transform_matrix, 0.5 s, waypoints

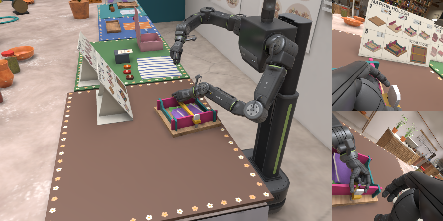R 468 -190 230, 10 14 -98, 56 81 17, 30, tips 12 18 105, 20 61 106, 6 61 106, -8 34 56, -17 33 50. L 501 -71 83, 13 -83 -54, -99 -16 1, 27, tips 13 -12 104, 13 -66 105, 6 -37 59, -8 -34 52, -18 -33 49. Base. Camera 851 1315 851, -17 -84 -52, -98 21 -2
right matrix: -0.820 0.564 0.097 0.468 0.572 0.808 0.143 -0.190 0.003 0.173 -0.985 0.230; gripper: 0.030; thumb: 0.012 0.018 0.105; index: 0.020 0.061 0.106; middle: 0.006 0.061 0.106; ring: -0.008 0.034 0.056; little: -0.017 0.033 0.050
left matrix: 0.093 -0.987 0.134 0.501 -0.536 -0.163 -0.829 -0.071 0.839 0.006 -0.544 0.083; gripper: 0.027; thumb: 0.013 -0.012 0.104; index: 0.013 -0.066 0.105; middle: 0.006 -0.037 0.059; ring: -0.008 -0.034 0.052; little: -0.018 -0.033 0.049
base: 0.000 0.000 0.000

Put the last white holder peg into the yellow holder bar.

right matrix: -0.820 0.564 0.096 0.468 0.572 0.808 0.143 -0.190 0.003 0.172 -0.985 0.230; thumb: 0.013 0.018 0.105; index: 0.020 0.060 0.106; middle: 0.005 0.060 0.106; ring: -0.008 0.033 0.056
left matrix: 0.076 -0.989 0.124 0.498 -0.548 -0.145 -0.823 -0.052 0.833 -0.006 -0.554 0.121; index: 0.012 -0.066 0.105; middle: 0.006 -0.036 0.062; ring: -0.008 -0.034 0.055; little: -0.018 -0.034 0.051
